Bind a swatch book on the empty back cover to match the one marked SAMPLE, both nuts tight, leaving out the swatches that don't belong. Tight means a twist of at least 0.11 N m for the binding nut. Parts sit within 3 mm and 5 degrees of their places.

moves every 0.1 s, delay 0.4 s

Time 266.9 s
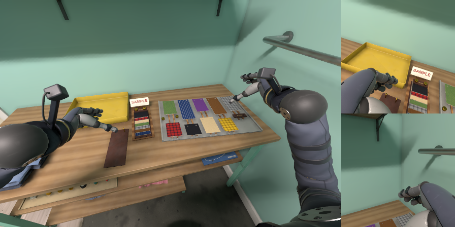C541 R560561355462566565554459574096t515488623i521606624m504606625r487607622l472604602e603606279 L441574326554566552569499428096t515512623i521394624m504394625r487393622l472396602e371584251 E485541

hold
R500499500 L500499500
R500495500e500495500 L500495500e500495500
R500490500e500490500 L500490500e500490500
R500485499e500486499 L500485500e500485499
R500482499e500482499 L500482499e500482499
R500478500e500478501 L500478500e500479501
R500474500e501475504 L500474500e500477503
R500474500e501475504 L500474500e500477503
R500476500e501477502 L500476500e500478501
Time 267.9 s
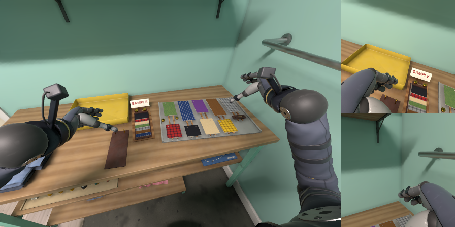C542 R560560355462566565554459574096t515488623i521606624m504606625r487607622l472604602e603605279 L441574326554566552570499428096t515512623i521394624m504394625r487393622l472396602e371584251 E485541

R500478500e500478500 L500478500e500479500
R500479500e500479499 L500479500e500478500
R500479500e500479500 L500479500e500478500
R500479500e500480500 L500480500e500479499
R500479500e500479500 L500479500e500479500
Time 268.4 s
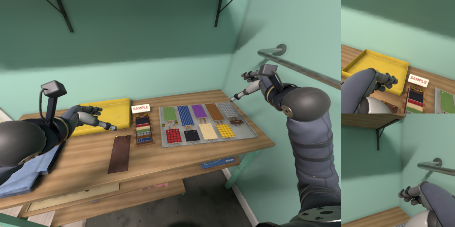C541 R560559355462566565554459574096t515488623i521606624m504606625r487607622l472604602e604604280 L441572326554566552570499428096t515512623i521394624m504394625r487393622l472396602e371583252 E485541

R500480500e500480500 L500480499e500480500
R500480500e500480500 L500480499e500481500
R500480500e500481499 L500481500e500481499
R500479500e500479500 L500479500e500479500
R500480499e500480500 L500480500e500479500
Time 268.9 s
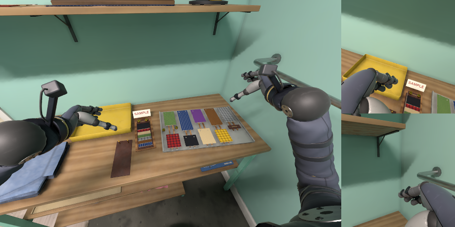C541 R560559355462566565554459574096t515488623i521606624m504606625r487607622l472604602e604604280 L441572326554566552570499428096t515512623i521394624m504394625r487393622l472396602e371583252 E485541

R500481499e500481499 L500480500e500480500
R500480500e500480500 L500480500e500480500
R500480500e499480500 L500481500e500480499
R500480500e499480499 L500481500e500480499
R500479500e500479499 L500479500e500479499
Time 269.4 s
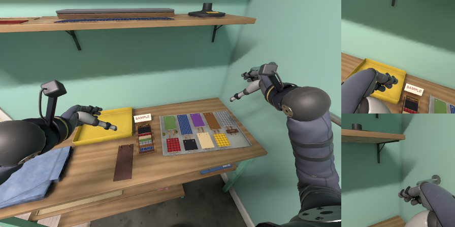C541 R560559355462566565554459574096t515488623i521606624m504606625r487607622l472604602e604604280 L441572326554566552570499428096t515512623i521394624m504394625r487393622l472396602e371583252 E485541

R500477500e500478501 L500476499e500478501
R500479500e500479501 L500478499e500479500
R500480500e500480500 L500480500e500480500
R500480500e500480499 L500481500e500480500
R500481500e499481498 L500481500e500480499
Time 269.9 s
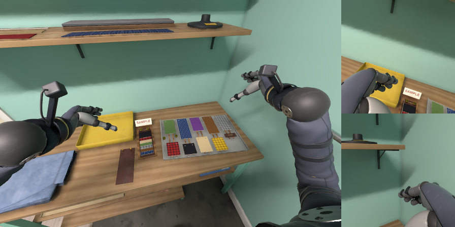C541 R560559355462566565554459574096t515488623i521606624m504606625r487607622l472604602e604604280 L441573326554566552570499428096t515512623i521394624m504394625r487393622l472396602e371583252 E485541

R500484499e498484495 L500484500e500482497
R500489499e499488495 L500489500e500486497
R499494500e500493497 L500494500e500492498
Re500498500
hold
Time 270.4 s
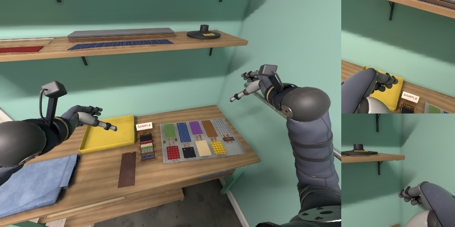C541 R560559355462566565554459574096t515488623i521606624m504606625r487607622l472604602e604604280 L441573326554566552570499428096t515512623i521394624m504394625r487393622l472396602e371583252 E485541

hold
hold
R501499499 L500499499
B502500504
B509500516
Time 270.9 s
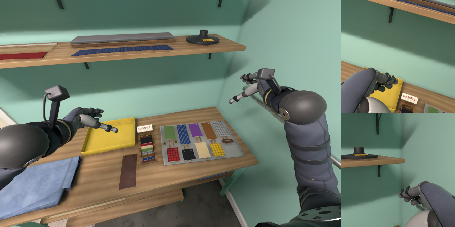C541 R559561355462566565554459574096t515488623i521606624m504606625r487607622l472604602e603606278 L441575326554566552570499428096t515512623i521394624m504394625r487393622l472396602e371584251 E485541

R499500501 B516500530
R496501504 L497501503 B518501534
B513500525
hold
R504498494 L503498495 B501500501
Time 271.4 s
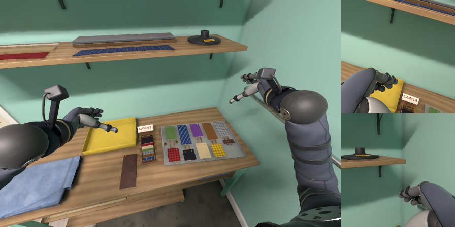C541 R560561355462566565554459573096t515488623i521606624m504606625r487607622l472604602e603606279 L441574326554566552570499428096t515512623i521394624m504394625r487393622l472396602e370584252 E485541

B501500501
B503500504
L499501504 B504500507
B505500509
B505500511
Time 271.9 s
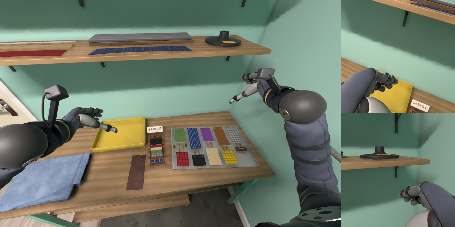C542 R560561355462566565554459574096t515488623i521606624m504606625r487607622l472604602e604606278 L441575326554566551569499428096t515512623i521394624m504394625r487393622l472396602e372584250 E485541

B506500512
B507500513
B508500513
B508500515
B508500516
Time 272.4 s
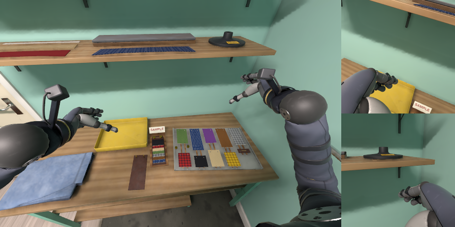C542 R560561355462566565554459574096t515488623i521606624m504606625r487607622l472604602e604606277 L441575326554566551570499428096t515512623i521394624m504394625r487393622l472396602e372584250 E485541

B509500517
L500499498 B510500517
B510500518
B509500518
B510500518
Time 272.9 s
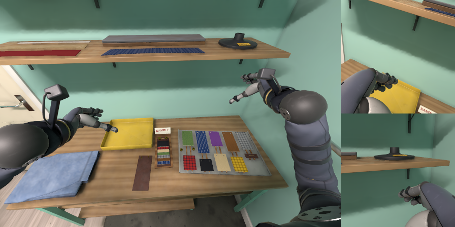C542 R560561355462566565554459574096t515488623i521606624m504606625r487607622l472604602e603606278 L441574326554566551570499428096t515512623i521394624m504394625r487393622l472396602e371584251 E485541

B510500518
B510500518
B509500517
B509500516
B509500516
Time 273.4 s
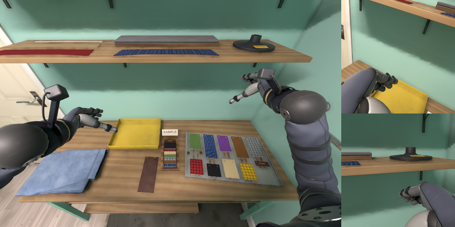C541 R560561355462566565554459574096t515488623i521606624m504606625r487607622l472604602e603606278 L441574326554566552570499428096t515512623i521394624m504394625r487393622l472396602e371584251 E485541

B508500515
B507500514
B507500513
R500499499 B507500512
B506500510
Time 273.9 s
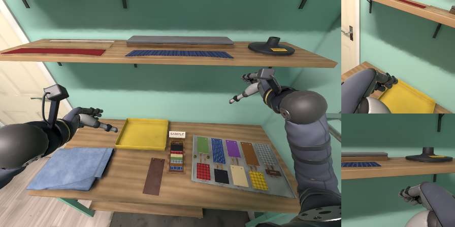C541 R560561355462566565554459574096t515488623i521606624m504606625r487607622l472604602e603606278 L441574326554566552570499428096t515512623i521394624m504394625r487393622l472396602e371584251 E485541

B504500508
B503500506
B503500505
B502500503
hold
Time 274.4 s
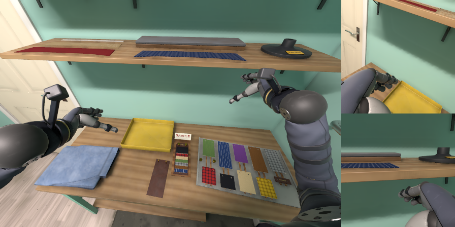C541 R560561355462566565554459574096t515488623i521606624m504606625r487607622l472604602e603606278 L441574326554566552570499428096t515512623i521394624m504394625r487393622l472396602e371584251 E485541

B501500501
B501500502
B502500503
B503500505
B504500507
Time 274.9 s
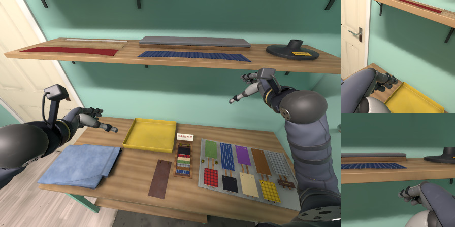C542 R560561355462566565554459574096t515488623i521606624m504606625r487607622l472604602e603606278 L441574326554566552570499428096t515512623i521394624m504394625r487393622l472396602e371584251 E485541

B504500508
B504500508
B504500508
B504500508
B504500508
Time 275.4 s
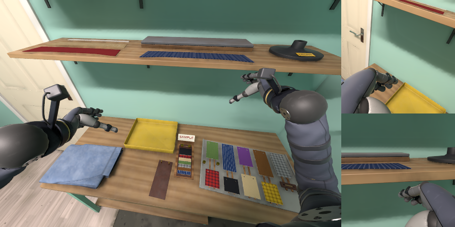C541 R560561355462566565554459574096t515488623i521606624m504606625r487607622l472604602e603606279 L441574326554566552570499428096t515512623i521394624m504394625r487393622l472396602e371584251 E485541

B504500507
B503500505
B502500504
hold
hold
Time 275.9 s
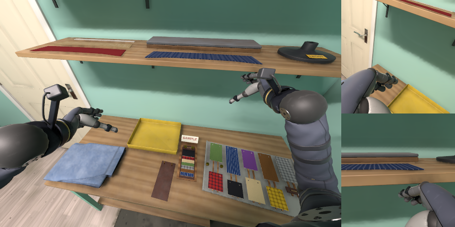C541 R560561355462566565554459574096t515488623i521606624m504606625r487607622l472604602e603606279 L441574326554566552570499428096t515512623i521394624m504394625r487393622l472396602e371584251 E485541

hold
hold
hold
hold
hold
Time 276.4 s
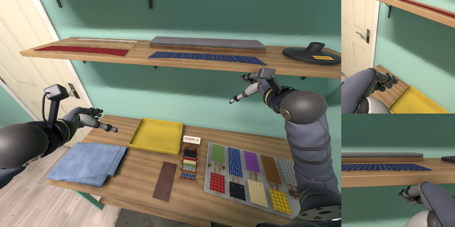C541 R560561355462566565554459573096t515488623i521606624m504606625r487607622l472604602e603606278 L441574326554566552570499428096t515512623i521394624m504394625r487393622l472396602e371584251 E485541

hold
hold
hold
Ri500501500
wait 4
Ri500501500
hold
hold
hold
R501500500
R502505501499502502500i500502499 L501503500499502501500
R505513502497504504500 L501508500497504503500
R509525503494507507500i500501500 L501515500495508506500
R513534504492510509500 L502519499494512508500
R516539505492513510500 L502522498493514509500
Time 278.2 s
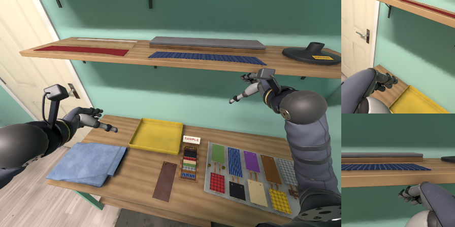C541 R560561355462566565554459573096t515488623i521605624m504606625r487607622l472604602e603606278 L441574326554566552570499428096t515512623i521394624m504394625r487393622l472396602e371584251 E485541

R519541504492514510500 L502523498493515508500
R521542502492515510500i500499500e488517479 L502523497494515508500
R522542501492515509500 L502523496494516507500
R524543499492516508500 L502522496495517507500
R525544497492516507500 L501522496496517506500
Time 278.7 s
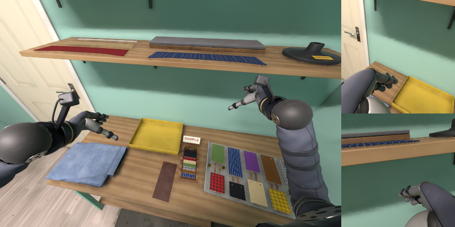C541 R565575357463568564569474568096t515488623i521607624m504606625r487607622l472604602e598614272 L442583325553577536557499418096t515512623i521394624m504394625r487393622l472396602e370583249 E485541

R526544495492517506500 L501522495496517505500
R527544492493517505500e488510478 L501522494497517505500
R528544490494517504500e489509477 L501521494498518504500
R529544487494518504500e488508478 L501521494499518503500
R530543485494518503500e487507480 L500520494500518502500
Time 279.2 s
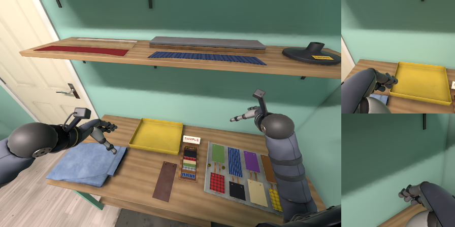C541 R578598357469571563588496548096t515488623i521606624m504606625r487607622l472604602e590623261 L443595323550586512530496405096t515512623i521394624m504394625r487393622l472396602e368583245 E485541

R530542483494518502500e487506480 L499521494501518502500
R529541481495518501500e488506481 L499521494502519501500
R529540479495517500500 L499521494503519500500
R530538476496517499500 L498520495504518500500
R530537474496517498500 L498520495505517499500
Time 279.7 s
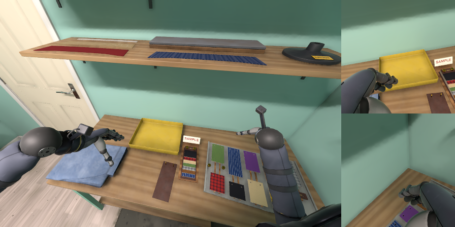C541 R593622351483576562598508517096t515488623i521606624m504606625r487607622l472604602e584628249 L443607319544589493498494400096t515512623i521394624m504394625r487393622l472396602e367584241 E485541

R529537472496517498500e489502484 L498521495507517498500
R529535472497517497500e491502486 L497521495508517498500
R529533471497517496500e490502488 L495521496510516498500
R527530471498516496500e491501490 L494522496511515497500
R520522477499513497500e501498491 L493523497513513497500
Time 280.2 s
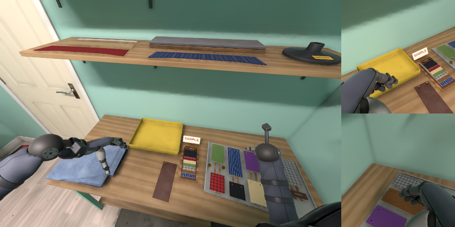C541 R610643339502581558599508485096t515488623i521606624m504606625r487607622l472604602e577630239 L442618316540590484465499407096t515512623i521394624m504394625r487393622l472396602e366586237 E485541

R513514485499509497500e509496493 L492524497514512497500
R507506493e509496497 L491524498515511497500
L490525499516509498500
L488527499517507499500
L485528498518505500500
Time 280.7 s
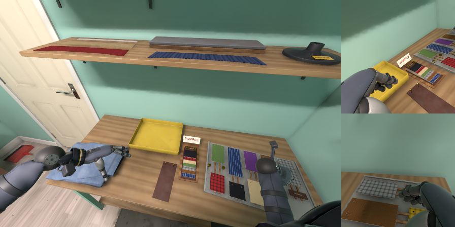C541 R625660324523583551590502457096t515488623i521606624m504606625r487607622l472604602e573631232 L440630314541591490440518422096t515512623i521394624m504394625r487393622l472396602e367590231 E485541

L484527498518503501500
L484526498517501502500
L487521498513501502500
L491514498509500502500e504506491
L495506499
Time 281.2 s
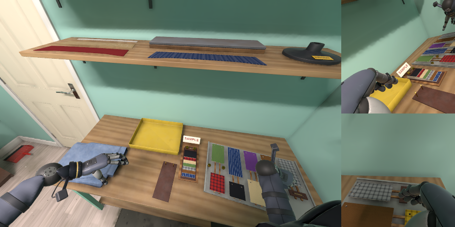C542 R627661322526583550589500454096t515488623i521606624m504606625r487607622l472604602e576630231 L434643314544589511431541441096t515512623i521394624m504394625r487393622l472396602e371598223 E485541

L498502500501500501500
hold
hold
hold
hold
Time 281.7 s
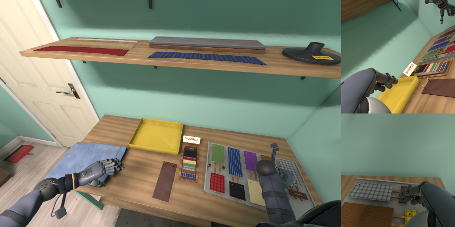C541 R627661322526583550589500454096t515488623i521606624m504606625r487607622l472604602e576630231 L428652313541586528429550451096t515512623i521394624m504394625r487393622l472396602e374603216 E485541

Rm500499500
Ri498500500m500485500r500492501l500499501
Ri496500500m500453485r500462496l502480507
Ri495500500m501445465r502437471l505448498
Rm502459453r502447450l507438471
Rm502483465r502475452l505460452
Rr501496474l502487464
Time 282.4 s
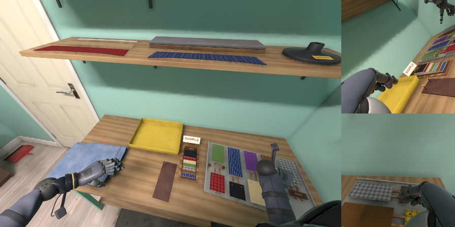C541 R627661322526583550589500454096t515488623i520606624m504596625r487601622l472603603e576630231 L428652314541587528429550451096t515512623i521394624m504394625r487393622l472396602e374603216 E485541

Rl500500483
Rr500500498l500501496
Rr500500498l500501497 B502500505
B508500519
R499500501 L499501500 B515501538
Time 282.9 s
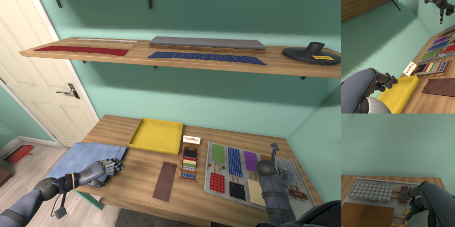C541 R627661322526583550589500454072t515488623i516606624m506543575r490540568l478538564e576630231 L428652314541587528429550451096t515512623i521394624m504394625r487393622l472396602e374603216 E485541

R498500503500500500500 B521501552
R497500504 L497502502 B522501555
B520501547
B513500532
R502499496 L502498497 B505500513
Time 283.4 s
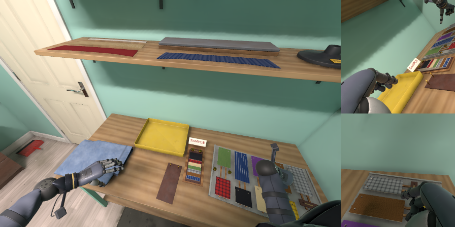C541 R626661323526583550589500454072t515488623i515606624m506543575r490540566l478539560e575630229 L427652314541587528429550451096t515512623i521394624m504394625r487393622l472396602e374603219 E485541

R503500495 L503498498
hold
hold
hold
hold
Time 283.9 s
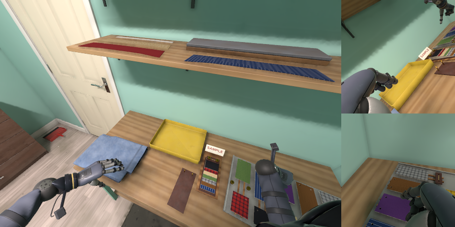C542 R627661322526583550589500454072t515488623i515606624m506543575r490540566l478539560e576630231 L428653313541587528429550451096t515512623i521394624m504394625r487393622l472396602e374603216 E485541

R500499500
L501499498
hold
hold
hold
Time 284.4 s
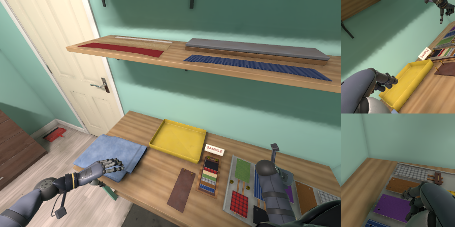C542 R627661322526583550589500454072t515488623i515606624m506543575r490540566l478539560e576630231 L428653314541587528429550451096t515512623i521394624m504394625r487393622l472396602e374603216 E485541

E488505
E462515
E431527
E409536
E408537
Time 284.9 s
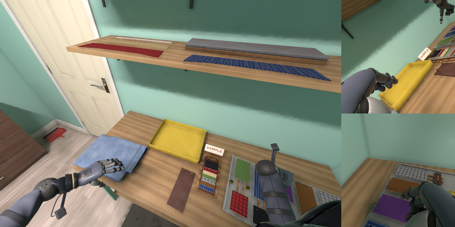C542 R627661323526583550589500454072t515488623i515606624m506543575r490540566l478539560e576630231 L428653313541587528429550451096t515512623i521394624m504394625r487393622l472396602e374603216 E485541

E428528
hold
hold
hold
hold
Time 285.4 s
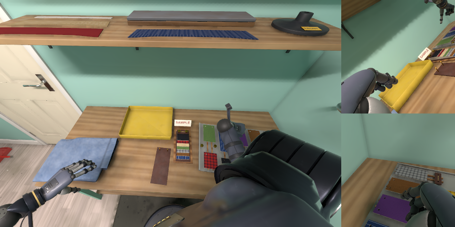C550 R582658366506583556600500490072t515488623i515606624m506543575r490540566l478539560e568626263 L401649284528587542452550428096t515512623i521394624m504394625r487393622l472396602e387599174 E464550

hold
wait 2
R500505500t500505501i500496501
R500513500
R500524499t500505501i500496501
R500534499t500505501i500494501m500500499
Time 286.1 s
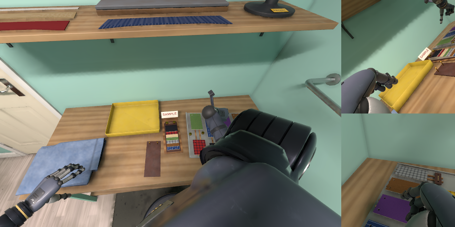C552 R568657375500583556600500500072t515488623i515606624m506543575r490540566l478539560e564626270 L395648275523587544459550423096t515512623i521394624m504394625r487393622l472396602e393599164 E458552

R500538499499500500500t500502500i500497500e495502500
R500537499e496501502
R501528500e496501502
R500518499e497501501
R500508499
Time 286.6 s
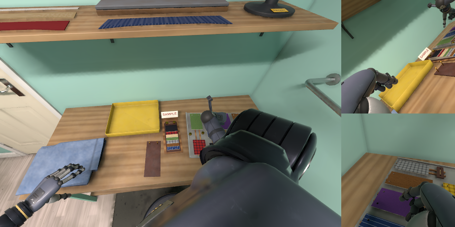C552 R568669375500583556600500500061t515495625i516598625m506543574r490540566l478539560e562626269 L395648275523587544459550423096t515512623i521394624m504394625r487393622l472396602e393599164 E458552

hold
hold
hold
L506502502500502502500
L513505505501505504500
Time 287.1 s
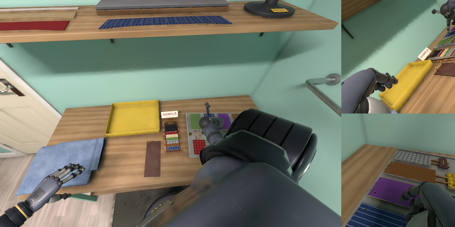C552 R568680374500583555600500500061t515495624i516598625m506543574r490540566l478539560e561627270 L395649275523587544459550423096t515512623i521394624m504394625r487393622l472396602e393599164 E458552

L523509509501509506500
L531513513501512509500
L536515515502514510500
L538515515502515511500
L538515515502515511500
L538516514502515511500e501509524
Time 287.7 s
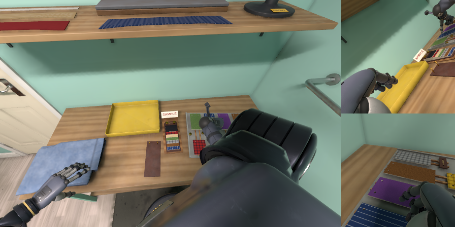C552 R568679374500583555600500500061t515495624i516598625m506543574r490540566l478539560e561627270 L401651277522587543451548427096t515512623i521394624m504394625r487393622l472396602e393601166 E458552

L538516514502515511500
L538515515502515511500
L538515515501515511500
L538516515501514511500
L538516515502514511500
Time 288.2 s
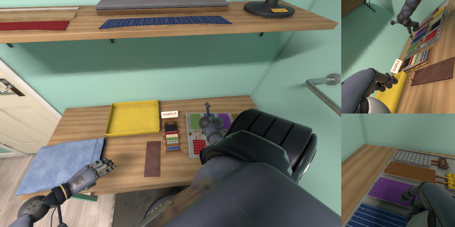C552 R568679374500583555600500500061t515495624i516598625m506543574r490540566l478539560e561627270 L420659285516590541425538445096t515512623i521394624m504394625r487393622l472396602e395607178 E458552

L538516514502515511500
L536514513502515511500
L534514513502515511500
L530513511502513509500
L526514510501511508500
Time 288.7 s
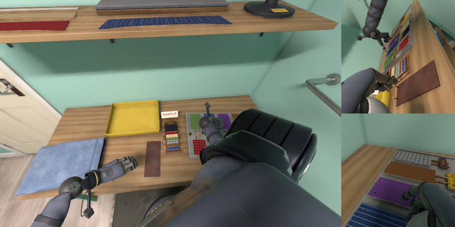C552 R568679374500583555600500500061t515495624i516598625m506543574r490540566l478539560e561627270 L440668293508591541407522469096t515512623i521394624m504394625r487393622l472396602e398613193 E458552

L529519511500507505500
L533524513
L528522510
R500500500 L518515506
L508507502
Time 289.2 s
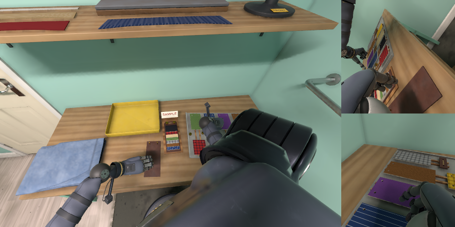C552 R568679374500583555600500500061t515495624i516598625m506543574r490540566l478539560e561627270 L457676299502591542400504494096t515512623i521394624m504394625r487393622l472396602e405617209 E458552

L502502500
hold
hold
L500504500
L500509500
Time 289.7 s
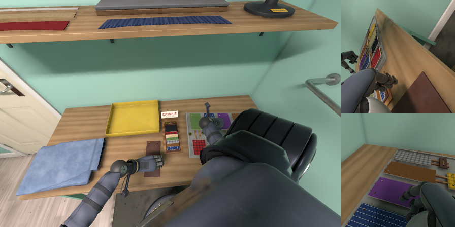C552 R568680374500583555600500500061t515495624i516598625m506543574r490540566l478539560e560627270 L469685304501591542400503497096t515512623i521394624m504394625r487393622l472396602e414620216 E458552

L500513500
L499515500
L500514500
L500510500
L500505500
